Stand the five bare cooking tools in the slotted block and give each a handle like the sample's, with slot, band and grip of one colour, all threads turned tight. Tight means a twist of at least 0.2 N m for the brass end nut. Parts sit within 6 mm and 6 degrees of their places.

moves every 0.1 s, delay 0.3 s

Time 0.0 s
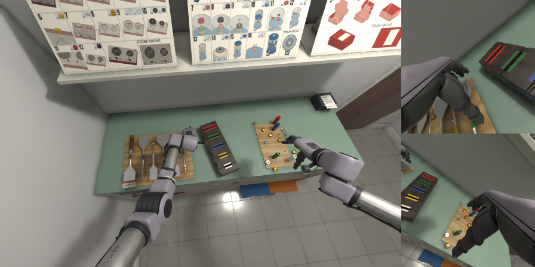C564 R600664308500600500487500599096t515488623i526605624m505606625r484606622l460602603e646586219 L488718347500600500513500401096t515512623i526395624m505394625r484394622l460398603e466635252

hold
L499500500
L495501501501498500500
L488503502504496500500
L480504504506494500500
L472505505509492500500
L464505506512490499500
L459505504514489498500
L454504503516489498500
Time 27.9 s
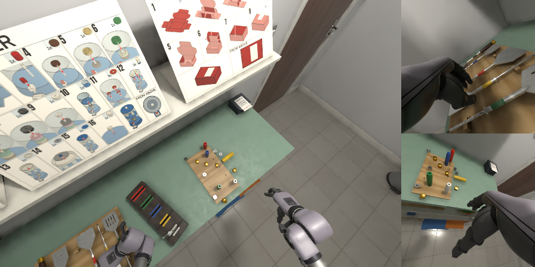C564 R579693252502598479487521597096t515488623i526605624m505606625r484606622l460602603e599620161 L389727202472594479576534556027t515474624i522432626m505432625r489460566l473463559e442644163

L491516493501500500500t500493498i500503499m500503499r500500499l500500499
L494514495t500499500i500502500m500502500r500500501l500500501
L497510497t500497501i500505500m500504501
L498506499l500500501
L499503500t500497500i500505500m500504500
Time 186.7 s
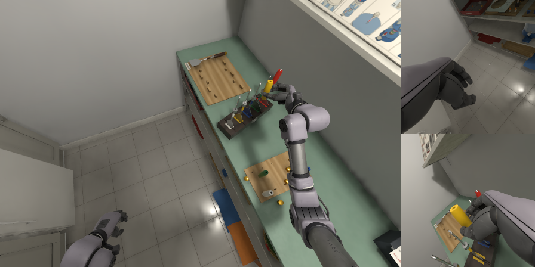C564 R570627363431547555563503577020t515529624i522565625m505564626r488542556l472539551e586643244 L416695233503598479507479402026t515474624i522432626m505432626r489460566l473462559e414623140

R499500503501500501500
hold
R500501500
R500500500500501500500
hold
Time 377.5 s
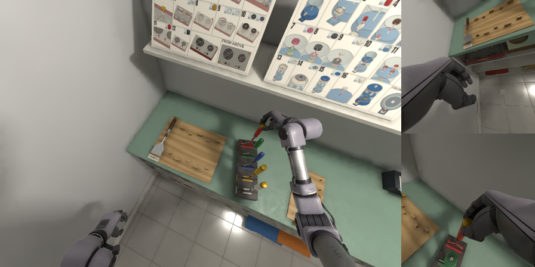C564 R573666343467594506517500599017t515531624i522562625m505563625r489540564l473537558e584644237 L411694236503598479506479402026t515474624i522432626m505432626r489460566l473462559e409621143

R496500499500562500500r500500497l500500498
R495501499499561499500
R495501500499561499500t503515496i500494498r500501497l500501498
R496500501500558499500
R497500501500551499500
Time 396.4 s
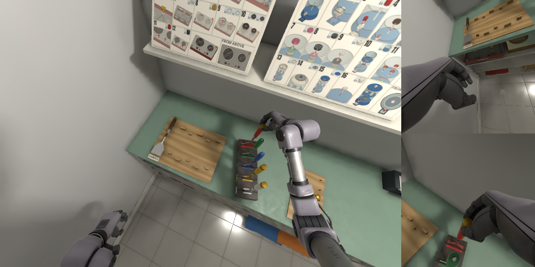C564 R573666343467594508524500597017t515530624i522561625m505563625r489540563l473537558e584644237 L411694236503598479506479402026t515474624i522432626m505432626r489460566l473462559e409621143

R496500499500562500500r500501497l500500498
R495500500500561499500
R495500500499561499500m500492497r500501497l500501498
R496500501499558499500
R497499501499549499500
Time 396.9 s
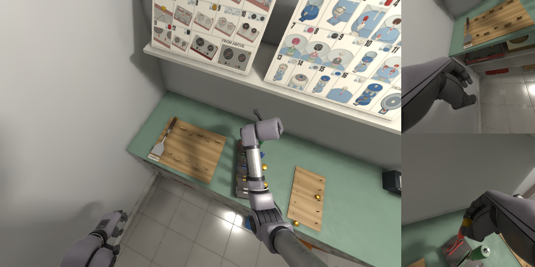C564 R573666343490594533597501525017t515530624i522561624m505563625r488541559l473537554e551648241 L411694236502598479507479402026t515474624i522432626m505432626r489460566l473462559e409621143

R498499501500537499500r500501499l500501498
R499499500500522500500
hold
hold
hold
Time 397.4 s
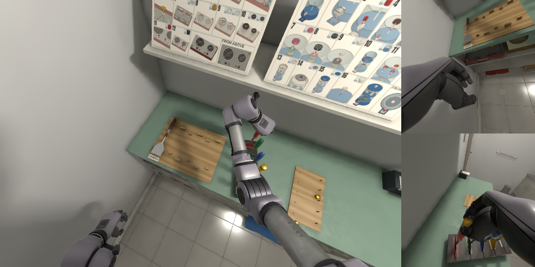C564 R572666343520594529582500443017t515530624i522561624m505563625r488542556l473539552e540635263 L411694236503598479507479402026t515474624i522432626m505432626r489460566l473462559e409621143

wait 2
R500500501t501507498i500497499m500496498l500501500
R500500501500499500500t499500500i500499500m500499500l500500501
R500500501t500499500i500501500m500501500l500499500
R500500500500497500500i500501500l500499500
R500500499500487500500t500499500i500501500m500501500
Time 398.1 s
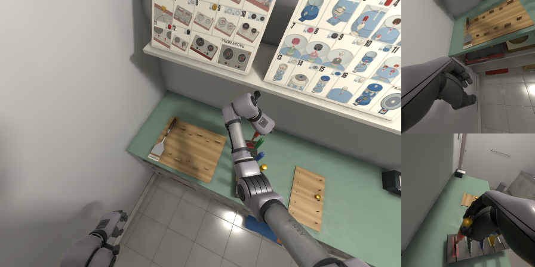C564 R572666343520594528580500441017t515530624i522561624m505563625r488542556l472540551e540633265 L411694236503598479506479402026t515474624i522432626m505432626r489460566l473462559e409621143

R501500498500473500500i500501500m500501500
R502501498500457500500t500496500i500505500m500505500
R503501499500446500500m500504500
R504500499500442499500
R504499500501440499500m500501500r500499503l500500502
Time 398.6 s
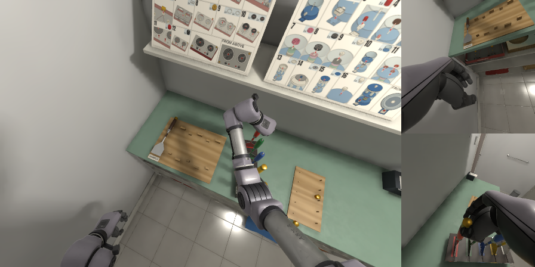C564 R572666343511594532594501465021t515528624i522564625m505565625r488542556l473539551e540637259 L411694236503598479506479402026t515474624i522432626m505432626r489460566l473462559e409621143

R504499501501440500500i500501500m500501500r500499505l500499505
R503499502501441501500i500502500r500499505l500500506
R502499503500439501500r500499506l500499505
R501499503500441501500t500501501i500500501m500498500r500499506l500500504
R501498502501450501500t500504501i500496501m500495500
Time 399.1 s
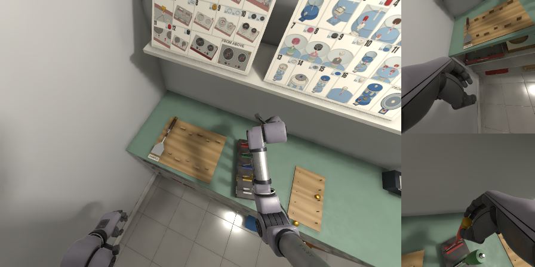C564 R573667343478594525576500565029t515524624i522568625m505569625r488541559l473538554e556649238 L411694236503598479506479402026t515474624i522432626m505432626r489460566l473462559e408621143

R501498502501464501500t500505500i499492500m500495500
R500499501500480501500t500506500i499494500m500495500
Rt500506500i500495500m500495500
R501500500499499501500t500506498i500498499m500497499r500500499
R501501500500502501500t501512496i500495498m500495497r500500497l500500497
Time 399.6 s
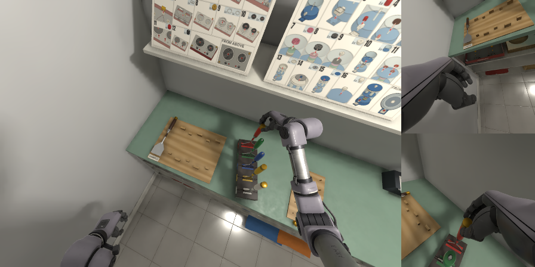C564 R573666343467594501500499600022t515528625i522564625m505565626r489540566l473538559e587642239 L411694236503598479506479402026t515474624i522432626m505432626r489460566l473462559e408621143

R500501499500513501500t502516494i500493497m500494496
R499500498500527500500r500500497
R498500498500543500500t502515496i499492498m500492498r500500497l500500498
R498500498500555500500m500492498l500500498
R498500497500559500500r500500497l500500498
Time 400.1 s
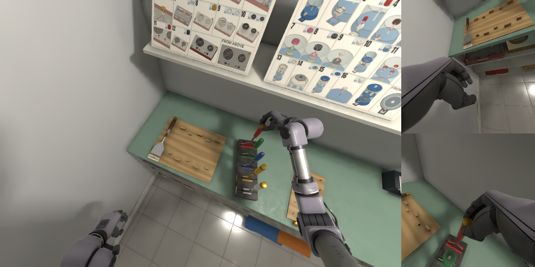C564 R573666343466594504510500599017t515531624i522563625m505564625r489540563l473538557e587642238 L411694236503598479506479402026t515474624i522432626m505432626r489460566l473462559e409621143

R497501498500562500500r500500497l500500498
R496501499500562499500
R495501499499561499500r500501497l500501498
R496501500499560500500
R496500501499559499500
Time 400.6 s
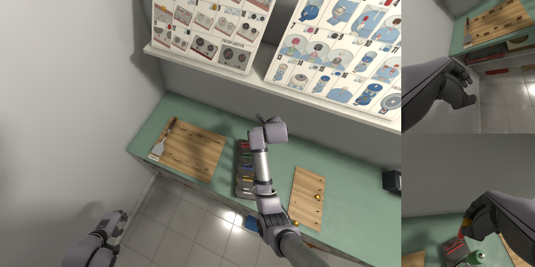C564 R573666343484594531589501545017t514530624i522562625m505563625r489540559l473538554e557649238 L411694236502598479507479402026t515474624i522432626m505432626r489460566l473462559e409621143

R497500501499550499500r500501499l500501498
R497500501500538499500
R499500500500521500500
R500500500499507500500
hold
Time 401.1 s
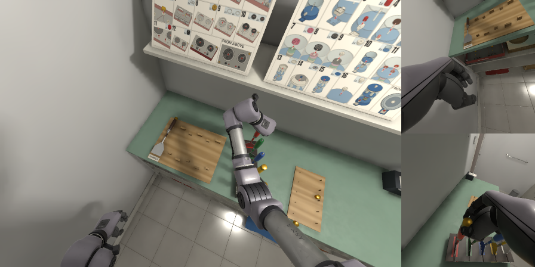C564 R572666343517594530587500450017t514530624i522562625m505563625r488542556l472539552e540637260 L411694236503598479507479402026t515474624i522432626m505432626r489460566l473462559e409621143

R500500500
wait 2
Rt501508498i500496499m500496499
Rt500499500i500499500m500499500
Ri500501500m500501500
R500500500500497500500
R500500500500486500500t500500499i500501500m500501500
R501501499500473501500t500499500i500501500m500501500
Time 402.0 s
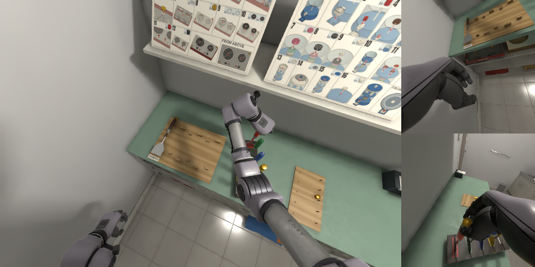C564 R572666343521594527580499441019t514529624i522563626m505564626r488542556l472540551e540633265 L411694236503598479506479402026t515474624i522432626m505432626r489460566l473462559e409621143

R502501498500458501500t500495500i501505500m500505500
R504500499500447500500t500495500i501507499m500506499r500499505l500499504
R504500499501441499500i500505500m500504500r500498506l501498505
R504500500501440500500r500498507l501498507
R503499501501439500500r500499505
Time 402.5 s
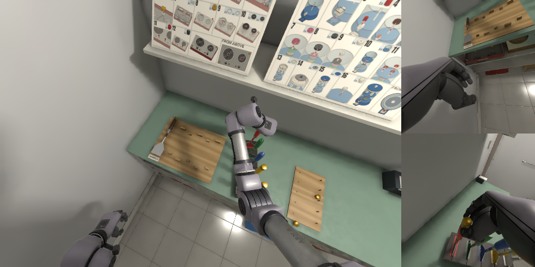C564 R572667343505594533599501484026t514526624i522567626m505567626r488542556l472540551e541640255 L411694236503598479506479402026t515474624i522432626m505432626r489460566l473462559e409621143

R503498502501440500500t501500500r500500504l500500503
R502499503501441501500l500500502
R502499503500442501500t500501501i500497500m500498500
R501498502500450501500t500505501i499494500m500494500
R501498502501463501500t500508500
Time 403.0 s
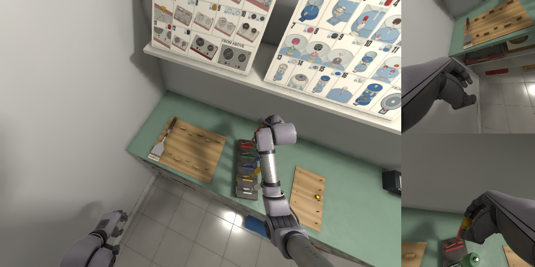C564 R573667343474594520560500580032t515523624i523570626m505570626r489540565l473537558e563649237 L411694236503598479506479402026t515474624i522432626m505432626r489460566l473462559e408621143

R501499501500479502500t500506500i499494500m500494500
Rt500506500i500495500m500495500
R500500500500499501500t500504499i500497499m500498499
R500500500500502500500t501510496i500496498m500496497r500500498l500500498
R500500500500513500500t501516494i500494497m500494496r500500497
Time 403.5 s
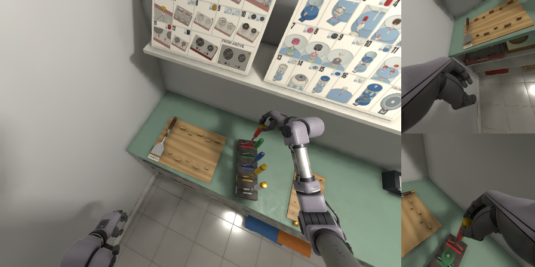C564 R573666343466594499498500600020t515529625i522564626m505564626r489540566l473537560e588641239 L411694236503598479506479402026t515474624i522432626m505432626r489460566l473462559e409621143

R500500499500527500500l500500497
R499500498500543500500t502515496i499493498m500492497r500500497
R498500497500555500500r500500497l500500498
R497500497500560500500m500491497l500500498
R497500498500561500500r500500497l500500498
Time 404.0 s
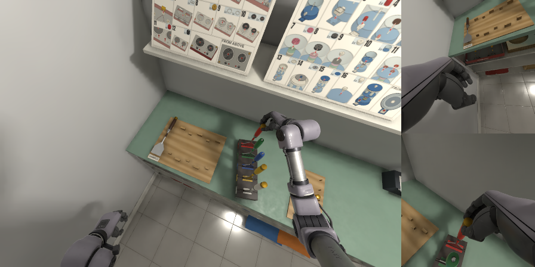C564 R573667343467594508524500597016t514532623i522562625m505564625r489540563l473537557e584644237 L411694236503598479506479402026t515474624i522432626m505432626r489460566l473462559e409621143

R496500499500560499500
R495500500500561499500r500501497l500501498
R495500501500562499500
R496500501499559499500
R497499501499550499500r500501499l500501498
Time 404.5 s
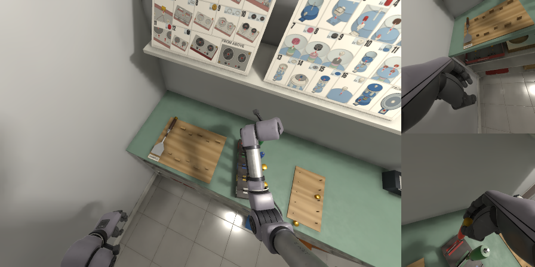C564 R573667343491594533597501526016t514532624i522562625m505564625r489540559l473537554e551648241 L411694236502598479507479402026t515474624i522432626m505432626r489460566l473462559e409621143

R498499501499538500500
R500499500500522500500
Rr500501499l500501499
Rt503511497i500496499m500493497
Rt502509498i500497499m500494498
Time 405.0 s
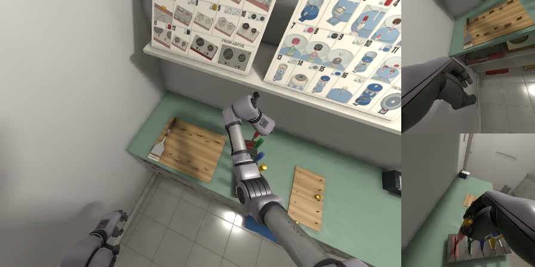C564 R572667343519594528582500443016t514532624i522562625m505564625r488542557l473539552e540635263 L411694236503598479507479402026t515474624i522432626m505432626r489460566l473462559e409621143

hold
hold
R499500501t501505499i500498500m500497499
R500500502t500500499i500499500m500499500
R500500501500499500500t500499500i500501500m500501500
R500500500500497500500
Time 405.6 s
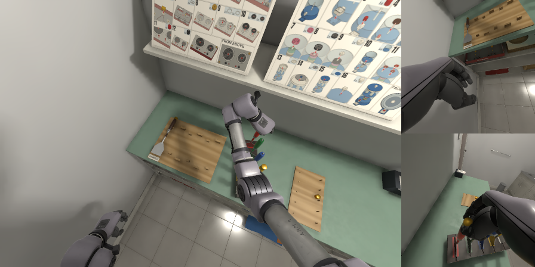C564 R572667343520594528580500441017t515531624i522562625m505564625r488543556l472540551e540634265 L411694236503598479506479402026t515474624i522432626m505432626r489460566l473462559e409621143

R500500499500486500500t500499500i500502500m500501500
R501500498500473500500m500501500
R502501497500458500500t500495500i500505500m500505500r500500501
R503501498500447500500t500494500i501505500m500505500r500498505l500499504
R504500499500441499500t500496500i500505500r500497506
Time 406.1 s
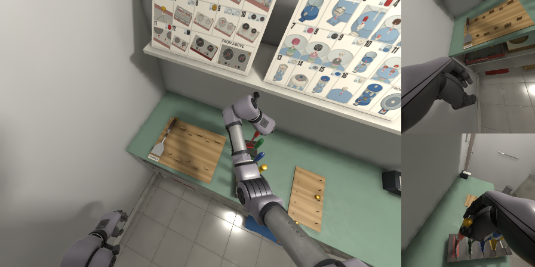C564 R572666343516594530588500453021t515529624i522564625m505566625r488543556l472540551e540635263 L411694236503598479506479402026t515474624i522432626m505432626r489460566l473462559e409621143

R504499500500440499500m500501500r500498507l500499505
R503499501501441500500i500501500r500499505l500499505
R503499502501439501500r500500504
R502499503500440501500l500499503
R502499503500442501500t500501500i500499500m500498500
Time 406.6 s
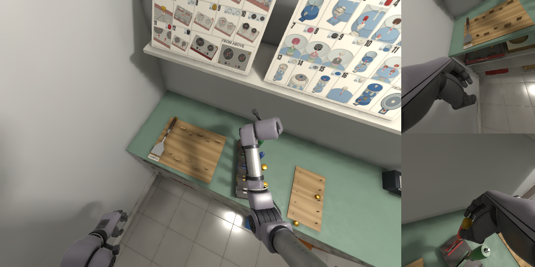C564 R573667343485594529588500547031t515524624i523570625m505571625r489540563l473539556e550648241 L411694236503598479506479402026t515474624i522432626m505432626r489460566l473462559e408621143

R501499502501450501500t500505500i500495500m500495500
R501498502501462501500t500508500i499492500m500495500
R500499501500479502500t500504500i500495500m500495500
Rt500504500i500495500m500495500
R501500500t500499500i500499500m500497500
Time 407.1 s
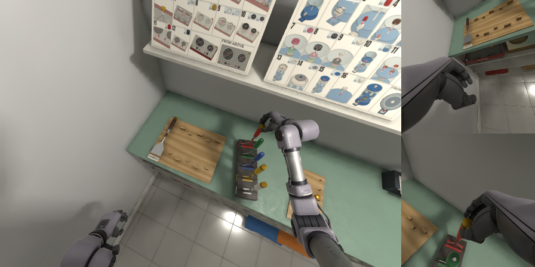C564 R573667343467594504510499600026t515526624i522567625m505567626r489540566l473538559e583644237 L411694236503598479506479402026t515474624i522432626m505432626r489460566l473462559e408621143

R501500500500502500500t500505498i500497499m500498498
R500500500500513500500t501512496i500495498m500496497r500500497l500500498
R499501498500527500500t502516495i499493498m500494497
R498501498500543500500t502514496r500500497l500500497
R499500498500554500500r500500497
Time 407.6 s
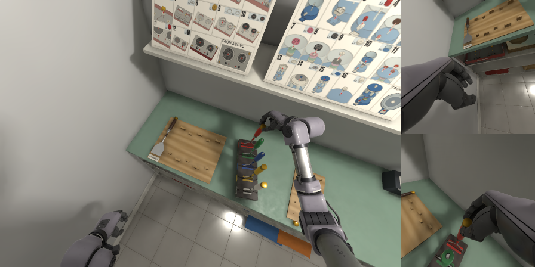C564 R573666343466594501501500600018t515529624i522562625m505564625r489540566l473538559e589641239 L411694236503598479506479402026t515474624i522432626m505432626r489460566l473462559e409621143

R498500497500560500500l500500498
R497501498500560500500r500500497l500500498
R496501499500561500500r500501497l500500498
R495500499499560499500
R495500500499560499500r500501497l500501498
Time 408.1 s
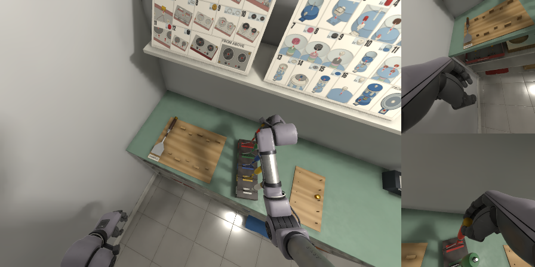C564 R573667343478594527577500563016t514531623i522561625m505564625r489540561l473538556e564649236 L411694236502598479507479402026t515474624i522432626m505432626r489460566l473462559e409621143

R496500501499559499500
R497500501499549499500
R498500501500538499500r500501499l500501498
R499500500500521500500
R500499500499508500500t502511497i500495498m500494498r500502499
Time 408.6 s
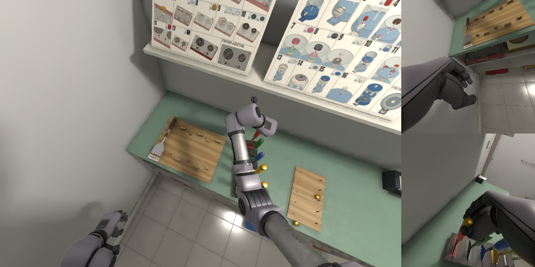C564 R573667343512594532593500463016t514531623i522561625m505564625r488541557l473538553e541641255 L411694236503598479507479402026t515474624i522432626m505432626r489460566l473462559e409621143

Rt502508498i500497498m500495498l500501499
R500500500
Rt502506499i500497500m500496499
Rt500502500i500499501m500499500
R500500501500499501500t499500500i500500501m500501500l500499501
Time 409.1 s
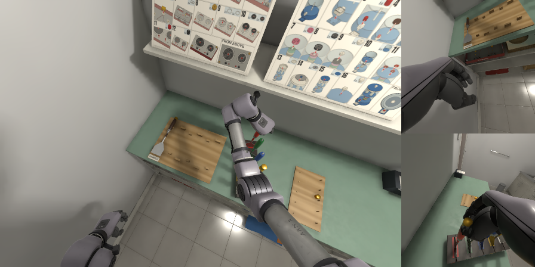C564 R572667343521594527580499440016t515531623i522562624m505564625r488543555l472540551e540633265 L411694236503598479506479402026t515474624i522432626m505432626r489460566l473462559e409621143

Rt499500500
R500500501500497500500t500499499i500501499m500501499
R500500499500487500500m500501500
R501500498500473500500t500497499i500503499m500503500
R502501497500457500500t500496500i500505500m500504500
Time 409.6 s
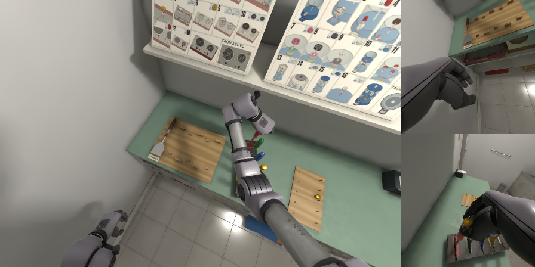C564 R573667343520594527581500441019t515530624i522563626m505565625r488543555l472539551e540633265 L411694236503598479506479402026t515474624i522432626m505432626r489460566l473462559e409621143

R503501499500446500500i500504500m500503500
R504500499501441500500i500502500r500499501
R504499500501440500500i500502500r500498504l500499504
R503499501501440500500t500499501r500499505
R503499503501439500500t500499501r500499505l500499505
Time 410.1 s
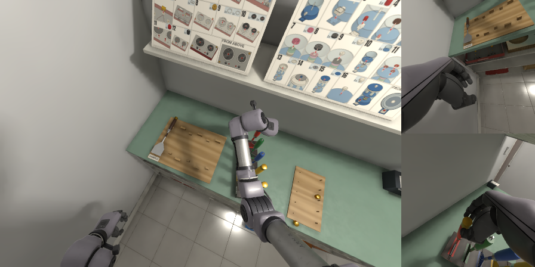C564 R572667343498594533600501505027t515526623i522568625m505569625r488543555l472539552e543643250 L411694236503598479506479402026t515474624i522432626m505432626r489460566l473462559e409621143

R502499503501439500500t500499501r500499506l500499504
R502498502501442501500t500501500m500499500r500498506l500500504
R501498502500451502500t500504500i500496500m500496500l500500503
R501498502500463501500t500505500i499493500
R500499502500480501500i499492500m500496500
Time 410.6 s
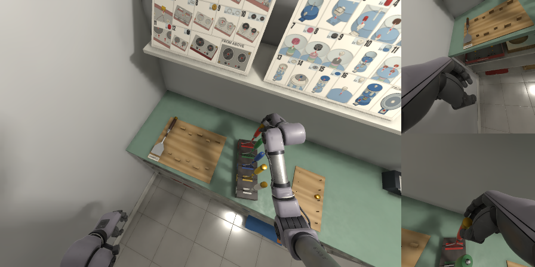C564 R573667343470594514542500591030t515524624i522569625m505569625r489541563l473537558e571648236 L411694236503598479506479402026t515474624i522432626m505432626r489460566l473462559e408621143

R501500500t500504500i500496500m500496500
R501500500500499501500t500504500i500497500m500496500
R500500500500502501500t500499500i500501500m500499500
R500500499500513501500t501505498i500498499m500499499r500500499l500500499
R500501498500527500500t501512496i500495498m500496498r500500497l500500497
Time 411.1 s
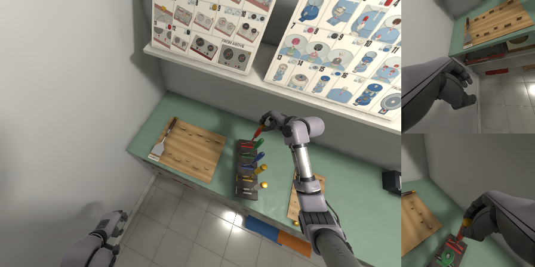C564 R573667343466594500498500600020t515529625i522563625m505564625r489540566l473538560e588641240 L411694236503598479506479402026t515474624i522432626m505432626r489460566l473462559e409621143

R499501498500543500500t502517495i499492498m500493497
R498501498500555500500t502515496r500500497
R497501497500560500500t502514496r500500497l500500498
R497501497499561500500l500500498
R496501499499560499500r500500497l500500498
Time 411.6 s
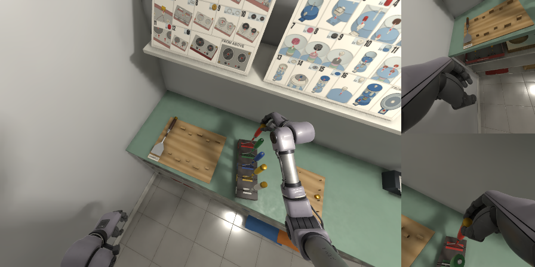C564 R573667343469594515543500590017t514531624i522562625m505564625r489540563l473538557e579646236 L411694236503598479506479402026t515474624i522432626m505432626r489460566l473462559e409621143

R495501500499561499500r500501497l500500498
R495501500500561499500
R497500501500560499500r500501497l500501498
R497500501499550499500
R497500501499538500500
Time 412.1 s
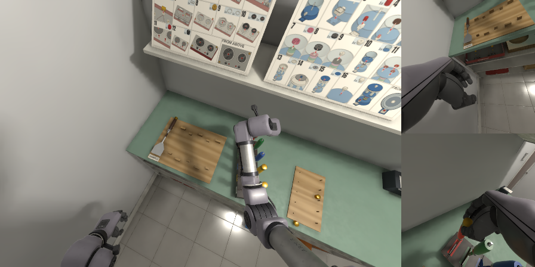C564 R573667343498594534600501504017t514531624i522561625m505564625r489541559l473538554e546646245 L411694236502598479507479402026t515474624i522432626m505432626r489460566l473462559e409621143

R499500500499522500500r500501499l500501498
hold
R500500499
hold
Rt502510497i500495498m500495498r500501500l500501500
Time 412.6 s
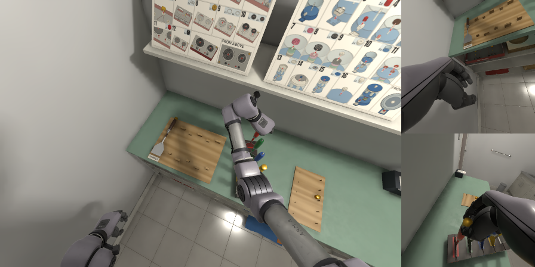C564 R572667343521594527580500440017t514531624i522561625m505564625r488542556l472539552e540634265 L411694236503598479506479402026t515474624i522432626m505432626r489460566l473462559e409621143

R500500501t501503499i500498499m500498499r500501500
R500500501500499500500t500499500i500501500m500501500r500499500l500499500
R500500501r500499500l500499500
R500500500500497500500i500501500m500501500
R500500499500487500500t500499500i500501500m500501500
R501501498500473500500t500497500i500503500m500503500
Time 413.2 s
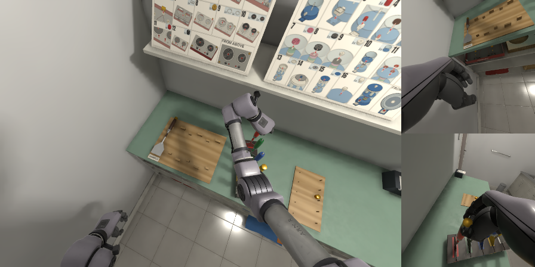C564 R572667343520594527581500441019t514529624i522562625m505565625r488542556l472539551e540633265 L411694236503598479506479402026t515474624i522432626m505432626r489460566l473462559e409621143

R502501498500457500500t500495500i500505500m500504500
R503500499500447500500t500497500m500503500
R504500499501442500500t500498500i500504500m500501500r500499502l500500502
R504499500501440500500r500499505l500499505
R504499501501440500500r500499505
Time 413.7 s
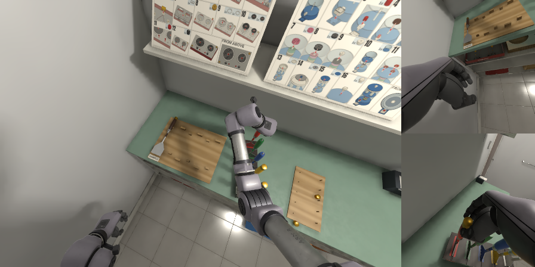C564 R572667343505594533599500484027t514526624i522567625m505569625r488542556l472539551e541640255 L411694236503598479506479402026t515474624i522432626m505432626r489460566l473462559e409621143

R503499502501440500500t501499500m500501500r500499506l500499505
R502499503501440501500r500499505l500499504
R502498503500441501500t501501500i500499500m500499500r500500505
R502498502500452501500t500505500i500496500m500495500l500500502
R501498502501463501500t500508500m500492500
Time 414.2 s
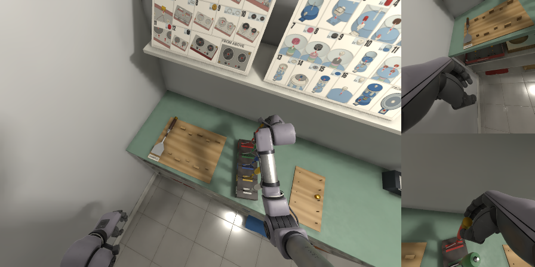C564 R573667343474594520561500579030t515524624i523570625m505569625r489540562l473538557e563649237 L411694236503598479506479402026t515474624i522432626m505432626r489460566l473462559e408621143

R500499501500479502500t500503500i500496500m500496500
Rt500503500i500496500m500496500
Rt500498500i500496500m500501500
R500500500500503500500t500499500i500498500m500499500
R500500500500513500500t500505499m500498499r500500499l500500499
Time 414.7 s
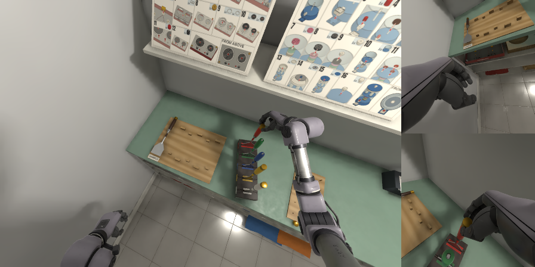C564 R573667343466594500499500600021t515529624i522565625m505565625r489540566l473538560e588641239 L411694236503598479506479402026t515474624i522432626m505432626r489460566l473462559e409621143

R499501499500527500500t501510498i500497499m500495499r500500497l500500497
R499501497500543500500
R499501497500554500500t501509497i500495498m500495498r500500497
R497501497500560500500t501510497m500494497r500500497l500500498
R497501498500561499500t502512497i500494498l500500498
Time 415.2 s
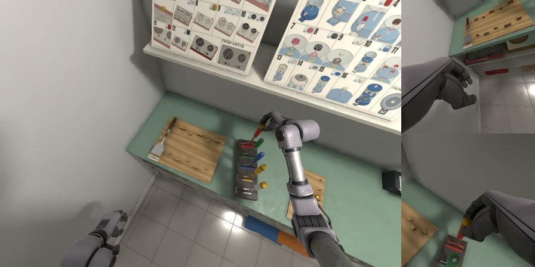C564 R573667343467594508525500597018t515530624i522563625m505564625r489540565l473538558e584644237 L411694236503598479506479402026t515474624i522432626m505432626r489460566l473462559e409621143

R496500499500560499500t502513496m500494497r500500497l500500498
R496500500499560499500m500494498r500500497l500500498
R496500500499561499500l500501498
R496500501500559499500m500493498r500501497l500501498
R497500501500550499500
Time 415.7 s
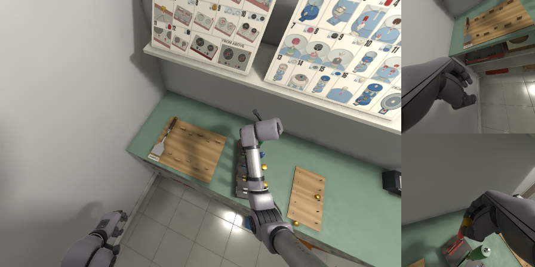C564 R573667343490594533597501525017t515530624i522562625m505563624r489540560l473538555e550648241 L411694236502598479507479402026t515474624i522432626m505432626r489460566l473462559e409621143

R498499501499538499500t502512497r500501498l500501498
R499499500499521500500
Rr500501499
Rt502510498i500496499m500494498l500501499
R500500500500500500500t502507498i500497499m500495498r500501499
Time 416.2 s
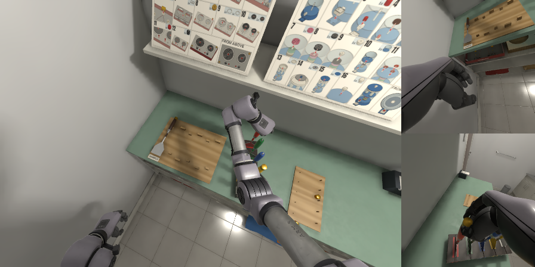C564 R572667343520594528582500443017t515531623i522562625m505563625r488542557l472539552e540635263 L411694236503598479507479402026t515474624i522432626m505432626r489460566l473462559e409621143

hold
R500500500t501506498i500498499m500496498
R500500501t500502500i500499500m500499500
R500500501500499500500t499500500i500501500m500501500
R500500501r500500501
R500500500500498500500t500499500i500501500m500501500
R500500499500492500500i500501500m500501500
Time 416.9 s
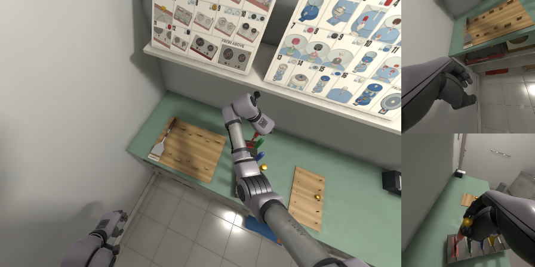C564 R572667343521594527580500441018t515530624i522562624m505563625r488543555l472540551e540633265 L411694236503598479506479402026t515474624i522432626m505432626r489460566l473462559e409621143

R500500498500485500500t501501500r500497510l501497509
R501500498500481500500t501506499i500499500m500497499r500497508l501498508
R501500499500481500500t501508499i500497500r500499504l500499504
R501500500500488500500r500500497l500500498
Rt500507498i500496499m500497499r500500497l500500498
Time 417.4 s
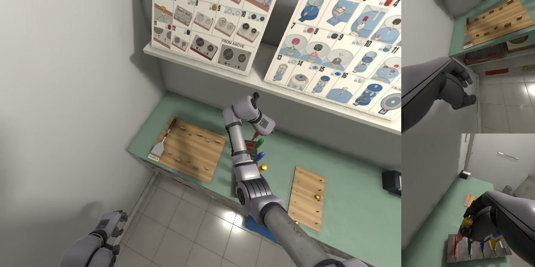C564 R572667343517594530587500451021t515529624i522565625m505565625r488542558l472539552e540636261 L411694236503598479506479402026t515474624i522432626m505432626r489460566l473462559e409621143

Rt500509498i500495499m500496499r500500497l500500498
R500500500500501500500t500509497i500495498r500501497l500500498
R500500500500508500500t500510497i500494498m500495499
R499500500500516500500r500501497l500501498
R499500501500520500500r500501498l500501498
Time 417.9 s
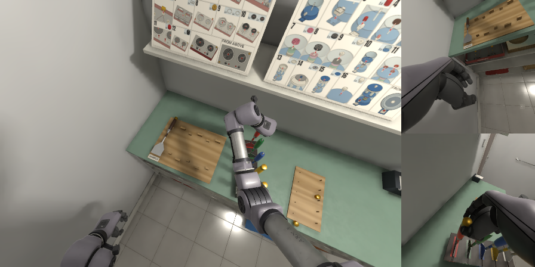C564 R572667343511594532594500467018t516531624i522564625m505564625r489540560l473538555e541639256 L411694236503598479506479402026t515474624i522432626m505432626r489460566l473462559e409621143

R499500501500519500500
R500500500500512500500
R500500500500505500500r500501499l500501499
hold
hold
